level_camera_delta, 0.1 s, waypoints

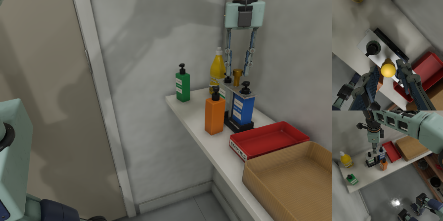R 205 228 627, 0 100 0, 98 0 -21, 38. Camera 421, -3 50 87, 100 6 0

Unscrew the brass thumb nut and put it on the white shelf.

R500501500500603500500
